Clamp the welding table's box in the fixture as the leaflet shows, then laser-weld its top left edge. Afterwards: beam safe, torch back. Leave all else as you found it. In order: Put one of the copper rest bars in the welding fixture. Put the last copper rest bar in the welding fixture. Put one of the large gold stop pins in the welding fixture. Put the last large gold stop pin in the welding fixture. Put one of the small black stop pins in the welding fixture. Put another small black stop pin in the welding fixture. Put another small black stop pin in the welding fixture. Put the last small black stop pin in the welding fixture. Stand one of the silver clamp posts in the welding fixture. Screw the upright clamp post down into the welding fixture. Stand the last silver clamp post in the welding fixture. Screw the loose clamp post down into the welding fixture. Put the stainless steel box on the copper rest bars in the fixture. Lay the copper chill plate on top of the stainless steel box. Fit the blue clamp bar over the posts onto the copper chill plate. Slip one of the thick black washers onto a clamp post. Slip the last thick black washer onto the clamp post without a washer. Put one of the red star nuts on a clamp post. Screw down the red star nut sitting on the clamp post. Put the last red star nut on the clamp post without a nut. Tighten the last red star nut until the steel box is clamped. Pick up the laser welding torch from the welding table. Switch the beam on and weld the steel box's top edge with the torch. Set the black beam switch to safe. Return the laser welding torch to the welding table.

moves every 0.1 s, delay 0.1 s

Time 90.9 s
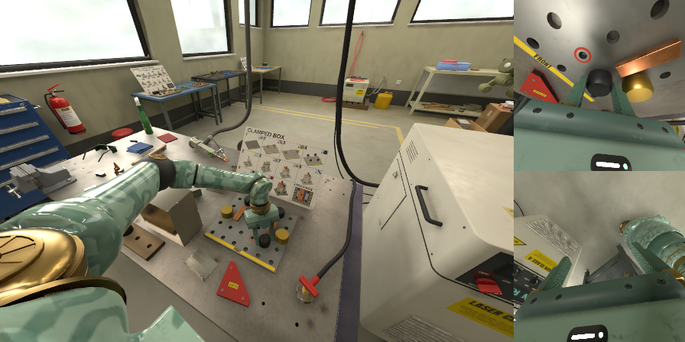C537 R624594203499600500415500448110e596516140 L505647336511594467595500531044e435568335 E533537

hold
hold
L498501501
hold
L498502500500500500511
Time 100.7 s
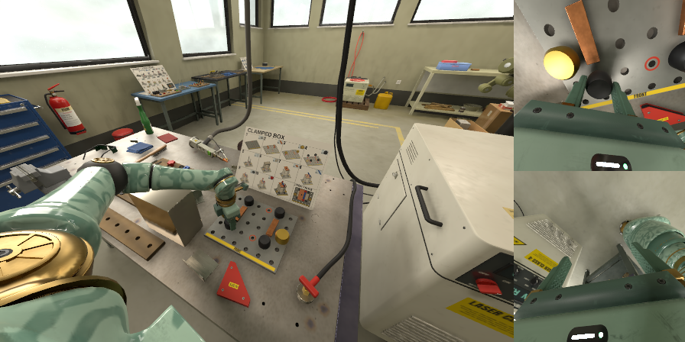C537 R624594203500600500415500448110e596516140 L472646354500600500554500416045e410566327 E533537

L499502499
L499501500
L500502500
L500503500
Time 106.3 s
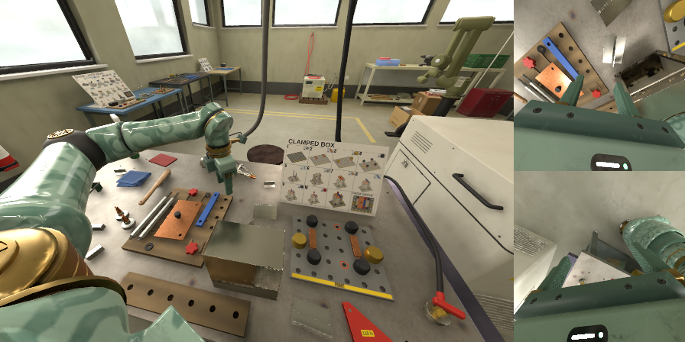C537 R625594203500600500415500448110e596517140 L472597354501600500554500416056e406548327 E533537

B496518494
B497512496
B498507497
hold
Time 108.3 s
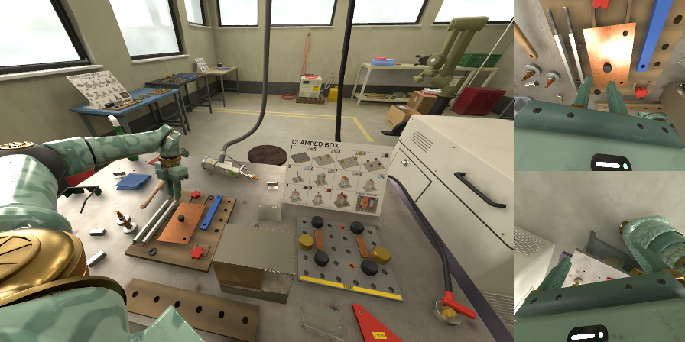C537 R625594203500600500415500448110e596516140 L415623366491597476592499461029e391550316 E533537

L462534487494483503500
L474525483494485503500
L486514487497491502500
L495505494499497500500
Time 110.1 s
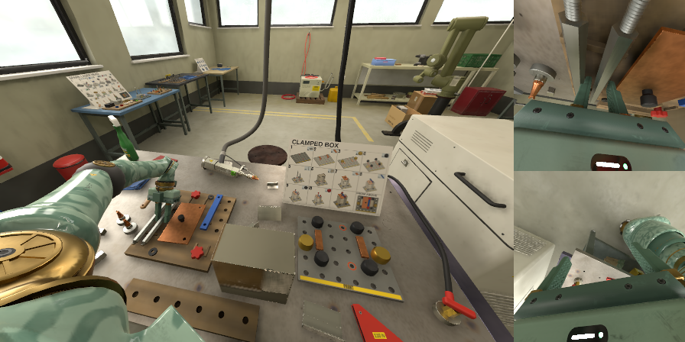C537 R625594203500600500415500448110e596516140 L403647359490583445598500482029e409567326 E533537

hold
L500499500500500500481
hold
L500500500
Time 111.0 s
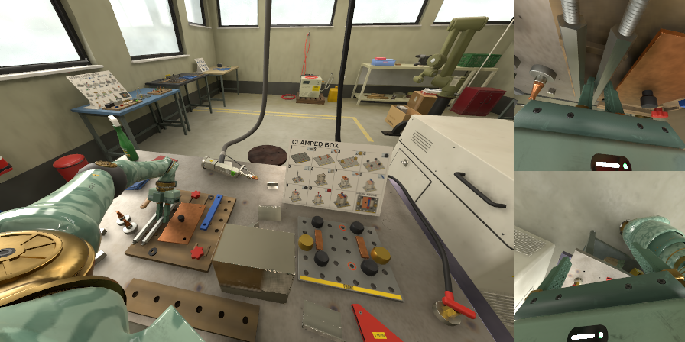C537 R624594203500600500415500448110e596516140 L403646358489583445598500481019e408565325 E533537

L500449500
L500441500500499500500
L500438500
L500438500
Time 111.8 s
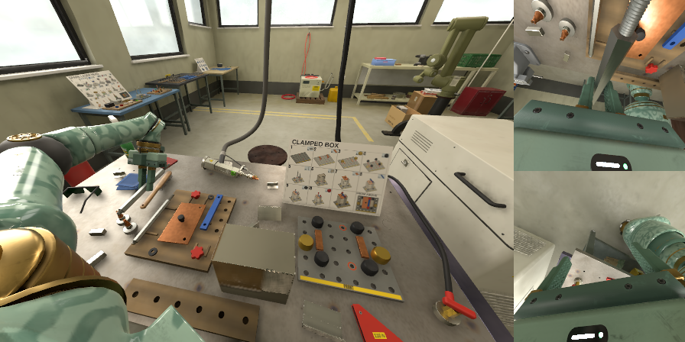C537 R625594203500600500415500448110e596517140 L403600359490583445598500481019e394545319 E533537

L501479500
hold
L500498500
hold
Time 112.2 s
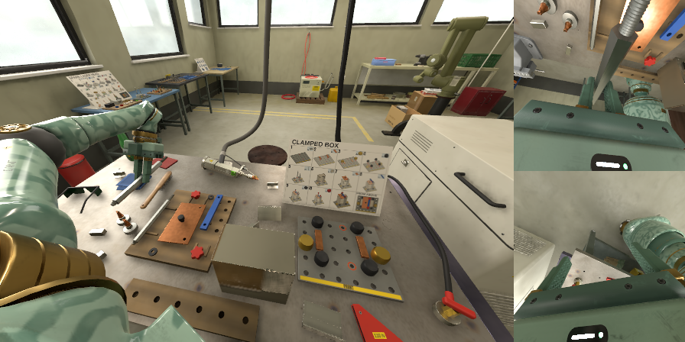C537 R625594203500600500415500448110e596516140 L403595359490583445598500481019e394542318 E533537

hold
B501495503
B504486507
B507475512
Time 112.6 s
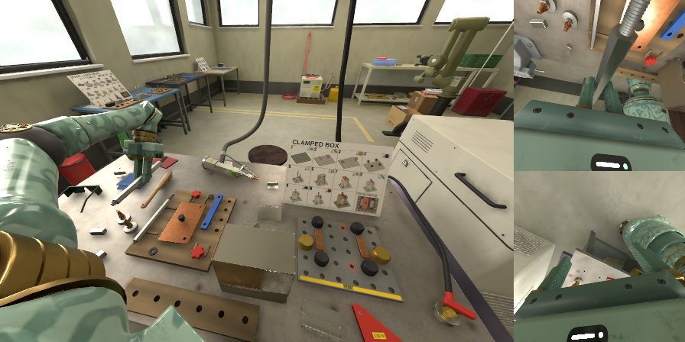C537 R625594203500600500415500448110e597516139 L403596359490583445598499481019e395542318 E533537

B510464517
B512456522
B515449526
B517442530
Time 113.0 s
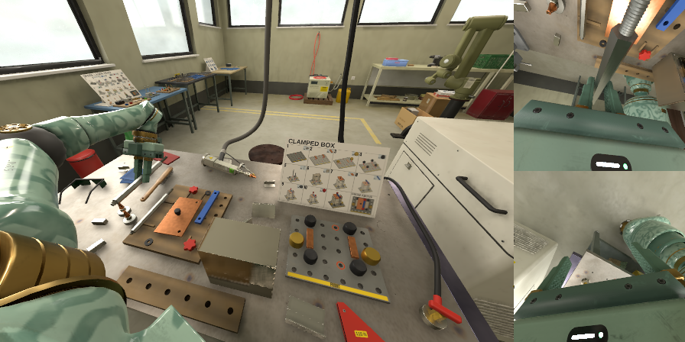C537 R625594203500600500415500448110e597516140 L403595359490583445598500481019e395542319 E533537

B519437532
B519434533
B519434533
B519434533
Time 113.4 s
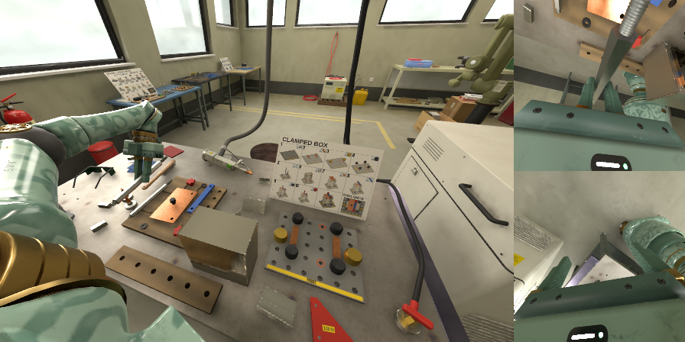C536 R625594203500600500415500448110e596516140 L403595359490583445598500481019e394542319 E533537

B518438531
B517442529
B516447526
B513455522
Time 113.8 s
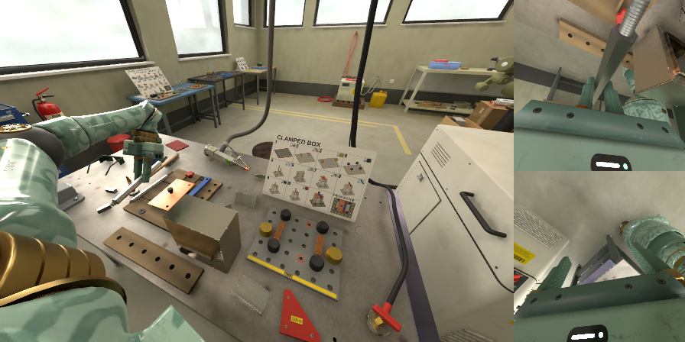C536 R624594203499600500415499448110e596516140 L403595359490583445598500481019e394542319 E533537

B510464518
B507474513
B504485508
hold
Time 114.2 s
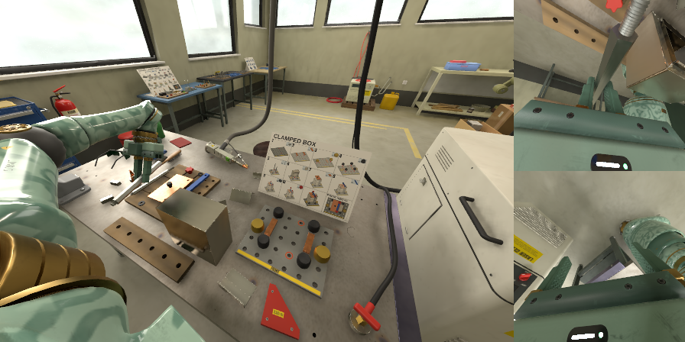C536 R624594203499600500415499448110e596516140 L403595359489583445598500481019e393542319 E533537

hold
hold
hold
hold
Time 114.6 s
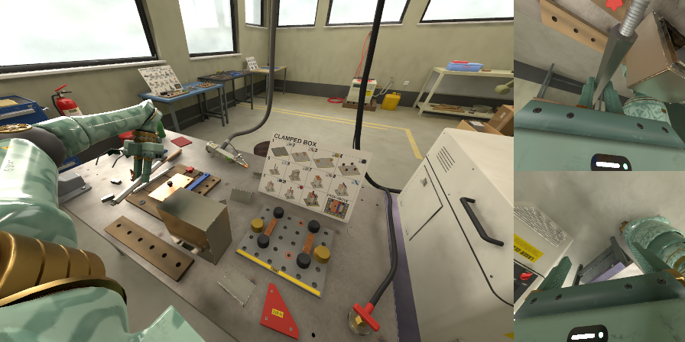C537 R625594203500600500415500448110e596516140 L403595359490583445598500481019e394542319 E533537

hold
hold
L500487500
L504475501501501500500
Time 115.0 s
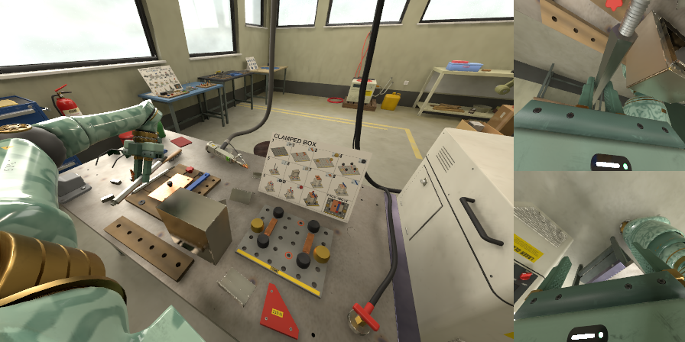C537 R625594203500600500415500448110e596516140 L403594359490583445598500481019e394541318 E533537

L519473507505503499500e505481502
L537480513509506498500e508486505
L551488517511509497500
L558494519513510496500
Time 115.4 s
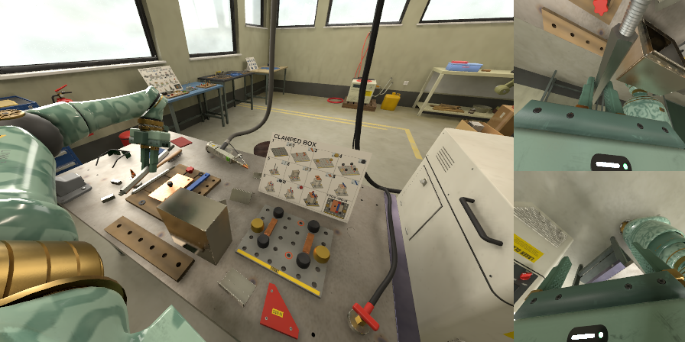C537 R625594203500600500415500448110e596517140 L416586364488589455596500473019e397536321 E533537

L561496519514510495500
L562497518514510494500
L562498517515511493500
L563500516516512492500
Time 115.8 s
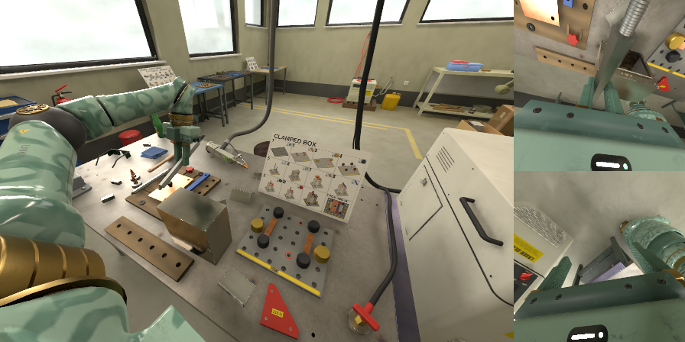C537 R625594203500600500415500448110e596517140 L442585372489597477591500458019e405536326 E533537

L564501513517513490500
L565503510518514488500
L563507506520516486500
L561510502520518484500
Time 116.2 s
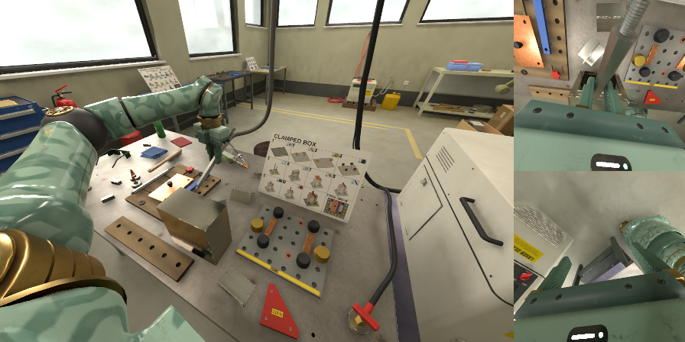C537 R625594203500600500415500448110e596516140 L469588376502600504581500441019e411539330 E533537

L557513495520518482500
L554516489518518481500
L553519486516517481500
L557522486514516481500
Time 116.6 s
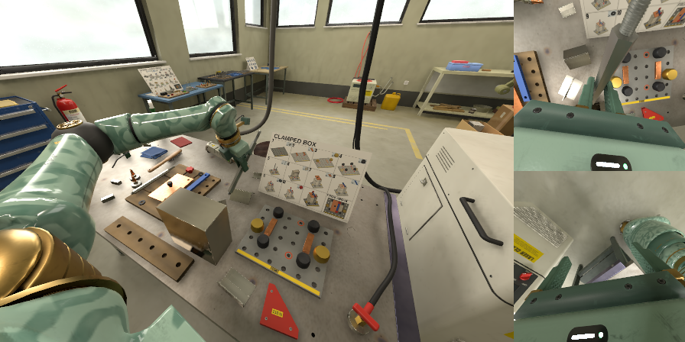C537 R625594203500600500415500448110e596517140 L492595373531592525563500422019e410547330 E533537

L559523487512515482500
L559524487511514483500
L558523489509512483500e522523507
L558523489508512484500e527525507
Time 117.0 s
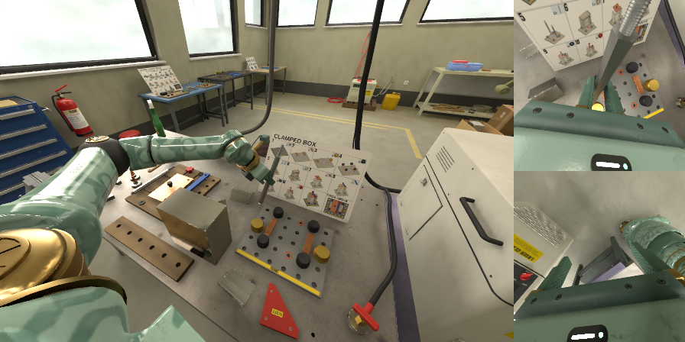C537 R625594203500600500415500448110e596517140 L517606368558576530546499411019e417557332 E533537

L557523491507511485500e531528506
L556523491506510486500
L546520493505508488500
L534517494504507490500
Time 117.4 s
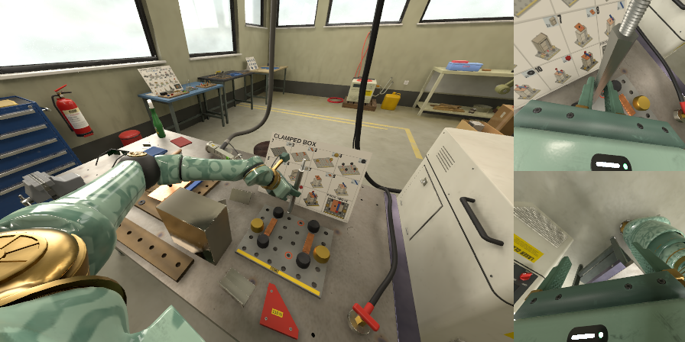C537 R624594203500600500415500448110e596516140 L540616365575561525533499406019e430568334 E533537

L517510497503504494500
hold
L500499501
hold
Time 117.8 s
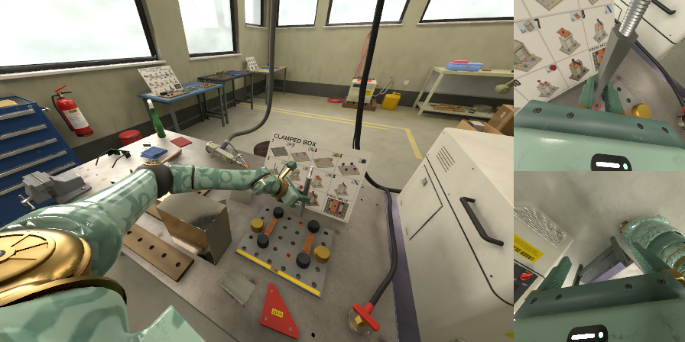C537 R625594203500600500415500448110e596516140 L545619364579557524529500404019e433572333 E533537

L499499500
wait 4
L499498499
hold
hold
L500498500
hold
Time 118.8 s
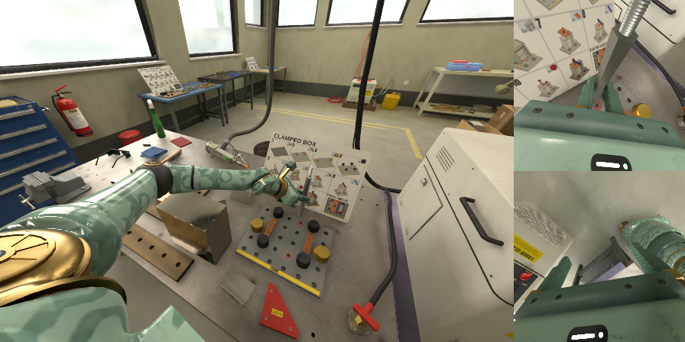C537 R625594203500600500415500448110e596516140 L545619364579557524529500404019e433572333 E533537

L500498499
L499500496
L500501495
L500502495
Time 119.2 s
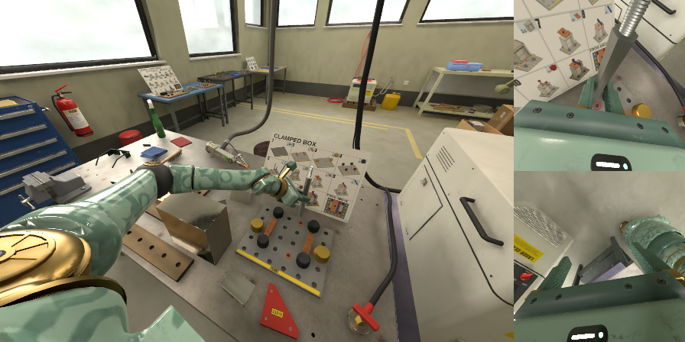C537 R625594203500600500415500448110e596516140 L545619364579557524530500404019e433573333 E533537

L500501494
L500501494
L500501494
L500502494
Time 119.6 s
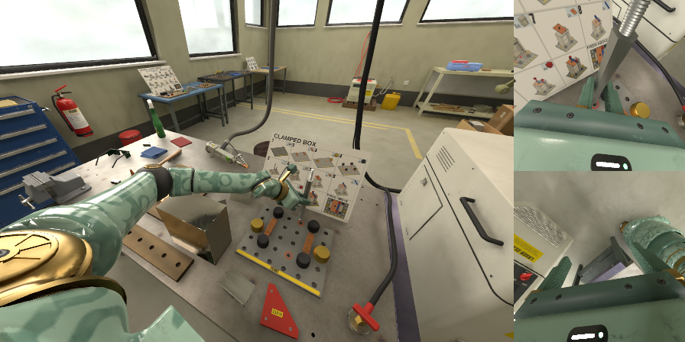C537 R625594203500600500415500448110e596516140 L545620362579557524529500404019e433574332 E533537

L500502495
L500501495
L500502496
L500503498
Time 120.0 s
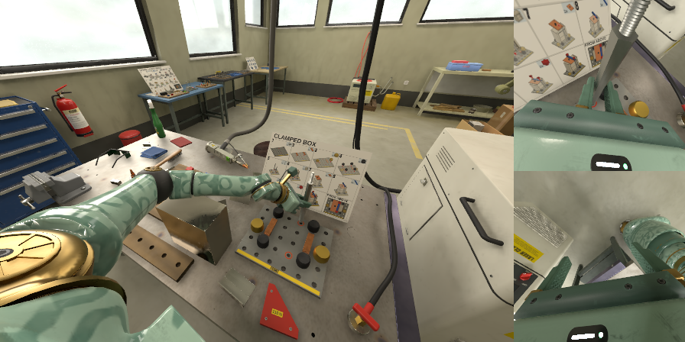C537 R625594203500600500415500448110e596516140 L545622360579557524530500404019e433576332 E533537

L500503500
L500503500
L499503499
L499503499
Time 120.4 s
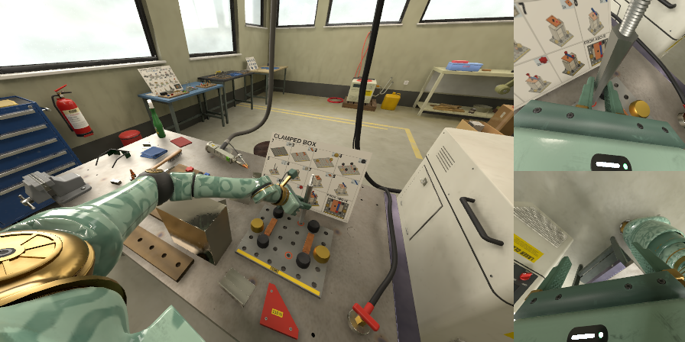C537 R625594203500600500415500448110e596516140 L545624360579557524529500404019e433577331 E533537

L499503499
L499498499
hold
hold
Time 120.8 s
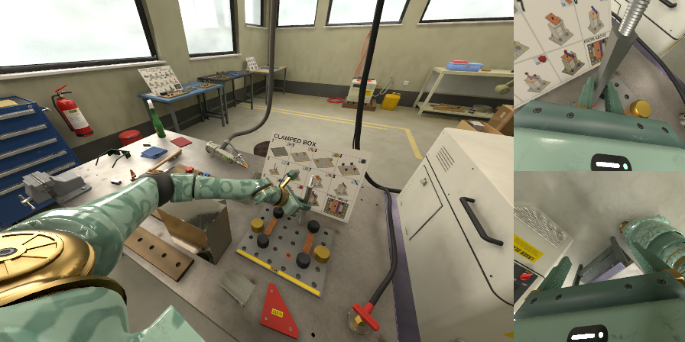C537 R624594203500600500415500448110e596516140 L545624360579556524530500404019e433577331 E533537

hold
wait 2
L500498497
L500498496
L500498495
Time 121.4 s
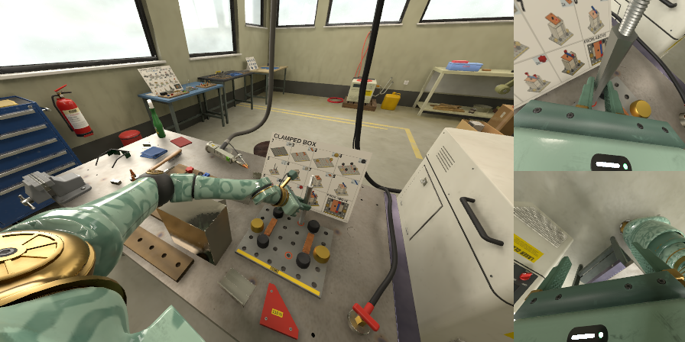C537 R624594203500600500415500448110e596516140 L545624359579556525530500405019e433577331 E533537

hold
hold
L500499497500501500521
L499496499500501501500
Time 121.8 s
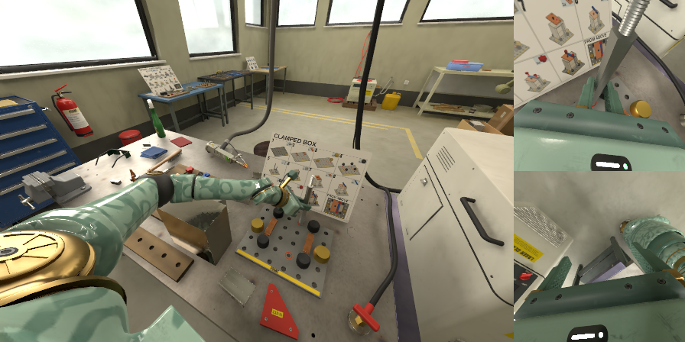C537 R625594203500600500415500448110e596516140 L546624359579556524530500405030e433577331 E533537

L499485501499500504500
L500474502497500510500
L500467501494500520500
L499467500491500529500
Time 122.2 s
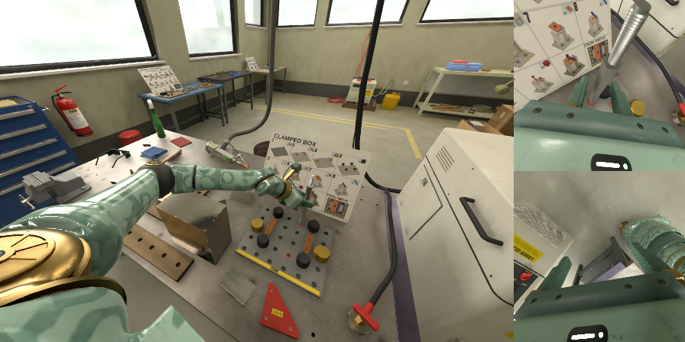C537 R625594203500600500415500448110e596516140 L546615360570568522530500405040e437567335 E533537

L499469500489498534500
L499473500488494534500
L497483499487482531500
L495493499486471527500
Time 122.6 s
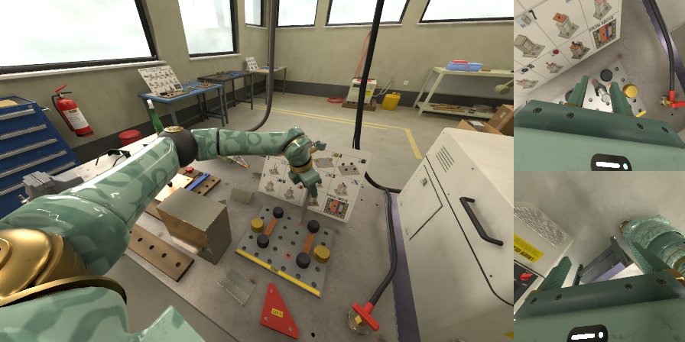C537 R625594203500600500415500448110e596516140 L545605360530595512541499409040e458548338 E533537

L495499498486467523500
L496500498487470519500
L497499498492481512500
L499499498497492505500
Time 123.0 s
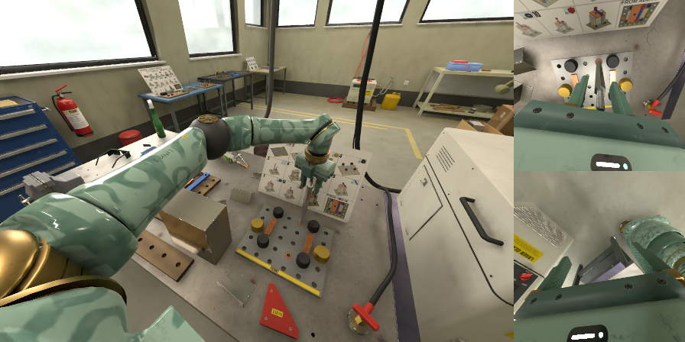C537 R624594203500600500415500448110e596516140 L543605359501600501573500432040e475543334 E533537

hold
L499500500500500500500
hold
hold
L499501500500493500500
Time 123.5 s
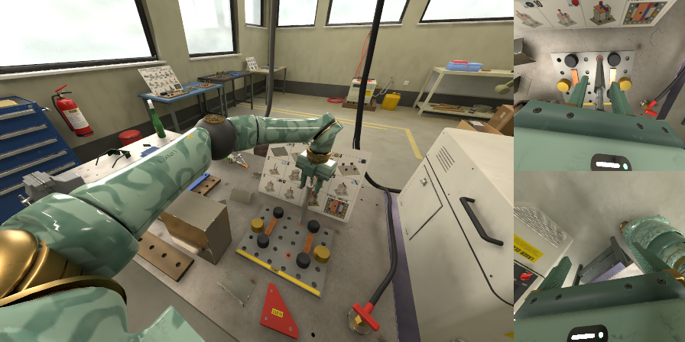C537 R624594203500600500415500448110e596516140 L543605359500600500574500433040e476543333 E533537

L499503499500483500490
L499503499500467500500
L500501499500454500500
L500500500500448500500
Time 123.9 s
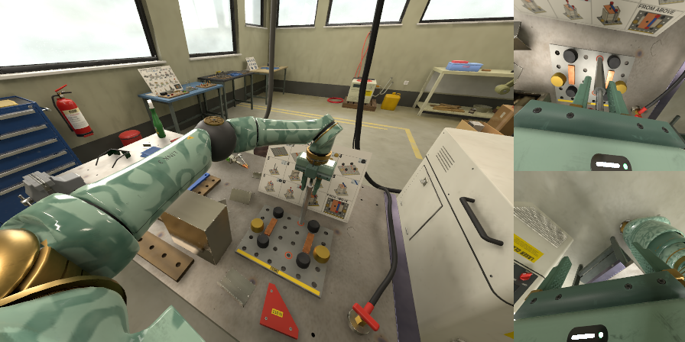C537 R625594203500600500415500448110e596516140 L543606359500600500593500462030e476545334 E533537

L500500500500448500500
L500499500500447500500
L499499499501447500500
L499500499501447500500
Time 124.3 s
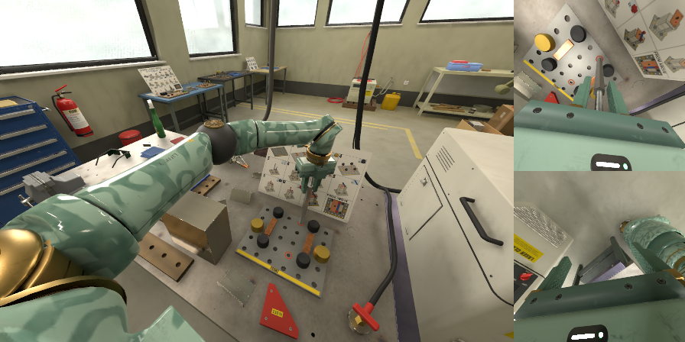C537 R625594203500600500415500448110e596516140 L543605359500600500593500537030e476547334 E533537

L500500500500447500500
L500499500500447500500
L500499500500450500500
L499500499500467500500
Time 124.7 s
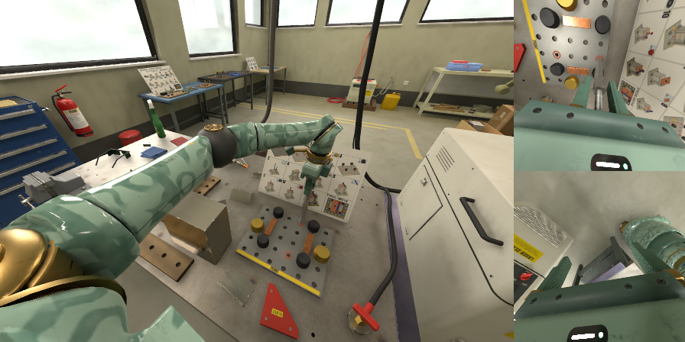C537 R624594203500600500415500448110e596516140 L543605359500600500541500591030e476549333 E533537

L499500499500486500500
hold
hold
L500499500500499500479
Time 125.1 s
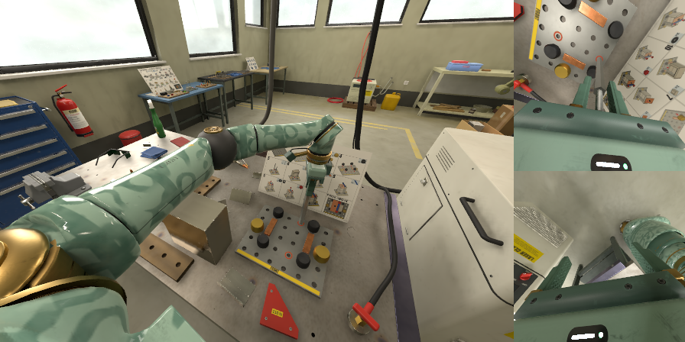C536 R625594203500600500415500448110e596516140 L543606359500600500520500598030e476549333 E533537

L500499500500502500500
L500499500500520500500
L500500500500540500500
L500500500500551500500
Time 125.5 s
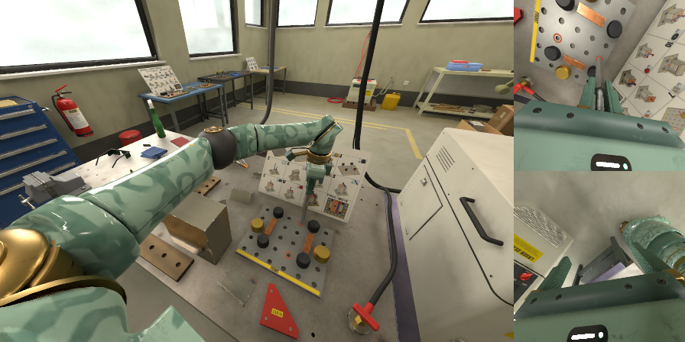C536 R625594203500600500415500448110e596516140 L543606359499600500538500592017e476548333 E533537

L500500500500553500500
L500500500500552500500
L500500500500553500500
L499500500500553500500
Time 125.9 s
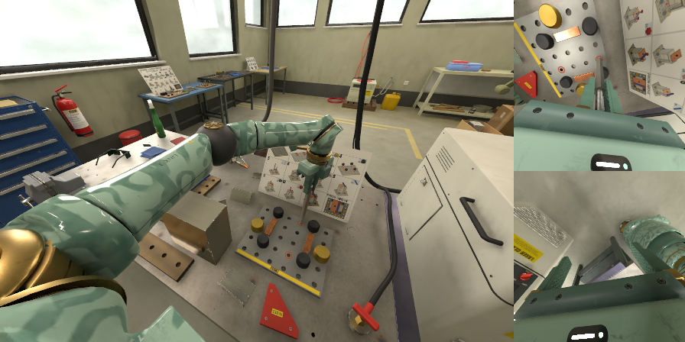C536 R625594203500600500415500448110e596516140 L543606359500600500592500540017e476546334 E533537

L499500500500553500500
L499500500500552501500
L499500500500553501500
L499500500500553501500
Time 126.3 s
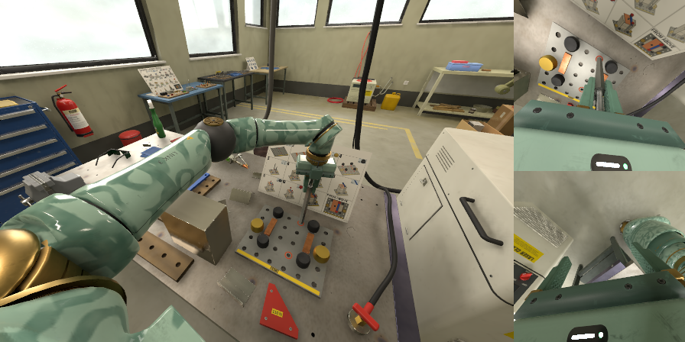C536 R625594203500600500415500448110e596516140 L543606359500600500593500464017e476544334 E533537

L499499500500552501500
L499499500500553501500
L499499500500553501500
L499499500500553501500
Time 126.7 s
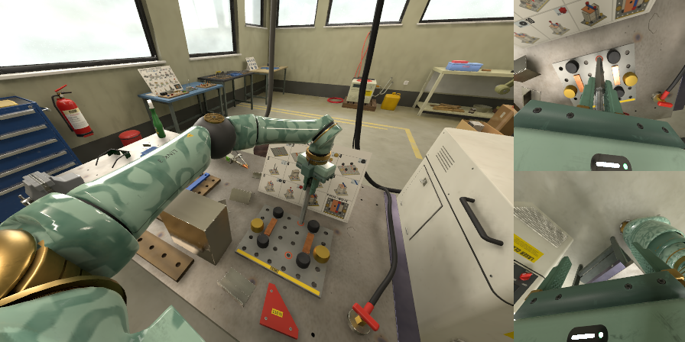C536 R624594203499600500415500448110e596516140 L543606359501600500542500409017e476542333 E533537

L499499500500553501500
L499499500500552501500
L499499500500553501500
L499499500500553501500
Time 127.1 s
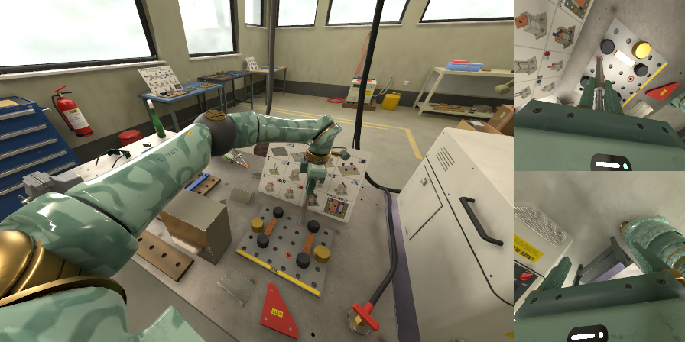C536 R624594203500600500415500448110e596516140 L543606359501600500467500406017e476540333 E533537

L499499500500553501500
L499499500500552501500
L499499500500553500500
L499499501500552500500
